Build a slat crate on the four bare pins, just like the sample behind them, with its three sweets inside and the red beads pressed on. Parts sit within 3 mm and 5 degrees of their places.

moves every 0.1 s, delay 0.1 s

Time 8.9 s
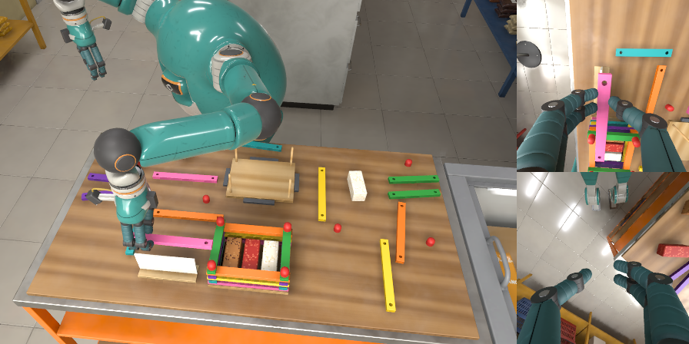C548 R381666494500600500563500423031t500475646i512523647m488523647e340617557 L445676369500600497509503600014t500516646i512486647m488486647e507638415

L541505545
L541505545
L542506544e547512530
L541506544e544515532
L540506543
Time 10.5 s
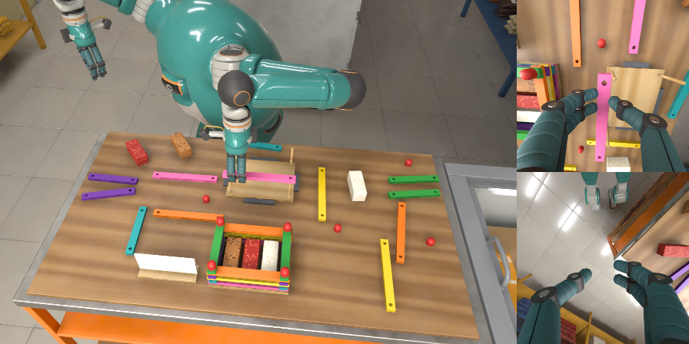C548 R381666494500600500563500423031t500475646i512523647m488523647e340617557 L486681413500600498509502600014t500516646i512486647m488486647e549647448

hold
L501500502
L501501504
L501501508501500500500
L500502510502500500500
L500504508
L500506504
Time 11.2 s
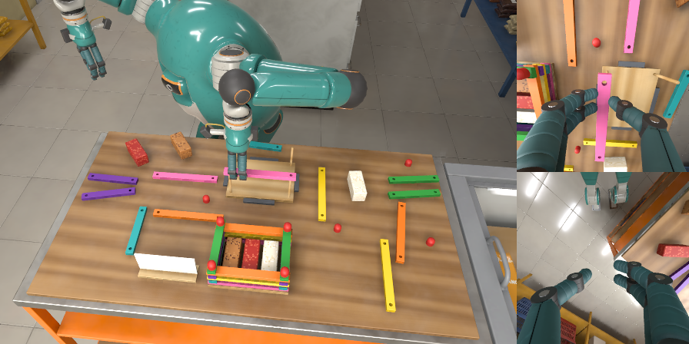C548 R381666494500600500563500423031t500475646i512523647m488523647e340617557 L486682417500600499509501600014t500516646i512486647m488486647e550647450

L500507501
L500506500
L500505500
L500504500
L500503500
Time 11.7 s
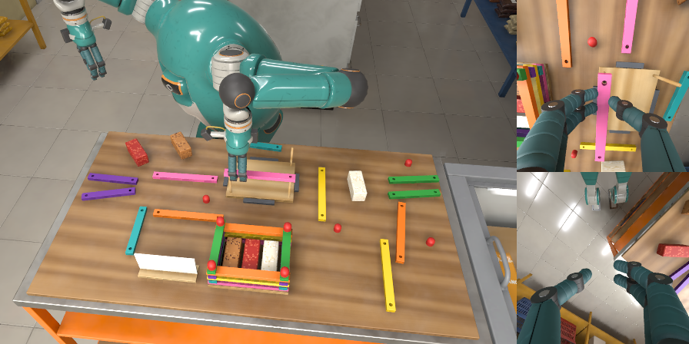C548 R381666494500600500563500423031t500475646i512523647m488523647e340617557 L486685417500600499509501600014t500516646i512486647m488486647e550648451

hold
hold
hold
L500506500
L500513500e501504501
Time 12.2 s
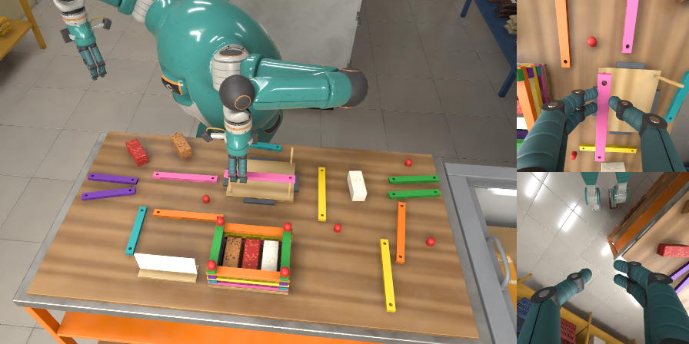C548 R381666494500600500563500423031t500475646i512523647m488523647e340617557 L486687417500600499509501600014t500516646i512486647m488486647e550648452

L500520500e501505502
L499524500
L499525500
L500523500
L500517500
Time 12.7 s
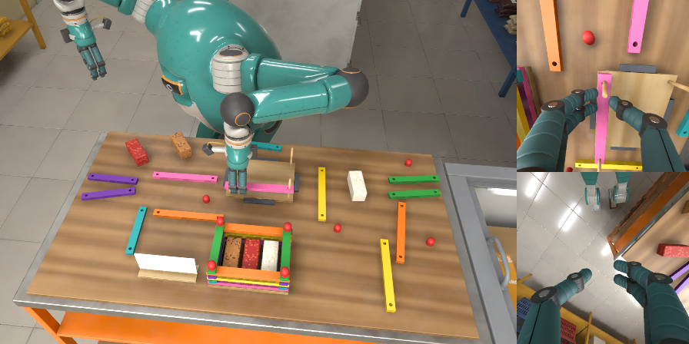C548 R381666494500600500563500423031t500475646i512523647m488523647e340617557 L486699417500600500509500600014t500516646i512486647m488486647e552649453

L500509500
L500504500
L500501500
hold
hold
L500500500t500496498i500503499m500503499
